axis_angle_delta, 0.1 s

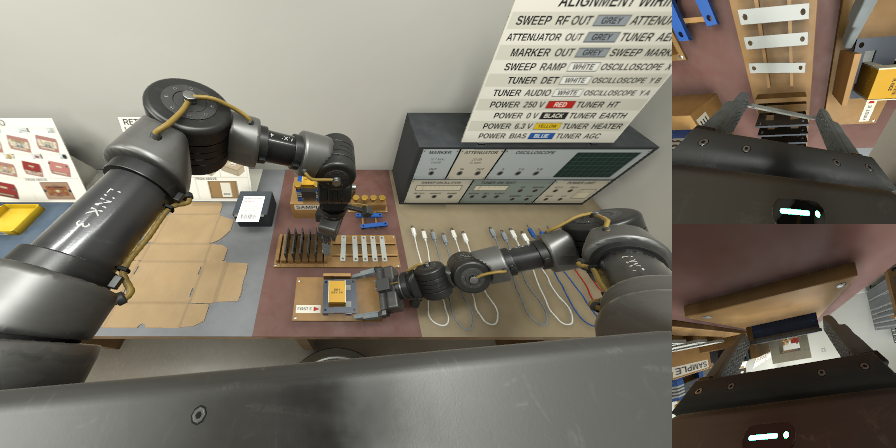R 326 -84 35, 7 83 -56, -100 8 0, 103. L 485 -23 105, 2 4 -100, -93 37 0, 95. Base. Head -4 54. Camera 123 -6 670, 58 -4 -81, -8 -100 0

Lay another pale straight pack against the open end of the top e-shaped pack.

right position: -0.1 -1.4 0.0; rotation: -0.18 -0.85 -0.49 0.1
left position: -2.2 1.0 0.7; rotation: -0.32 0.00 -0.95 24.5; gripper: 8.4
base: 0.0 0.0 0.0
